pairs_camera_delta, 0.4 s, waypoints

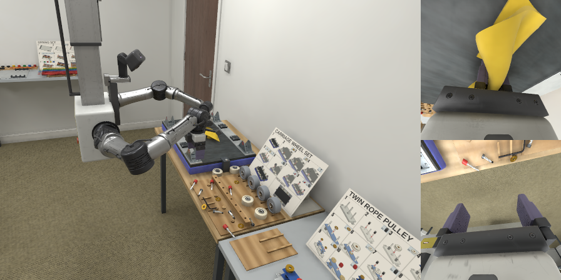R -67 51 1348, -7 88 46, 38 45 -81, 94. L -39 -52 1932, -7 88 46, 73 -27 63, 13. Base. Camera 932, 7 -88 -46

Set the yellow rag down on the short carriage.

L: position x=-1 y=+0 z=-1 rotation rx=+0.2 ry=+0.4 rz=+0.0 grip=+40
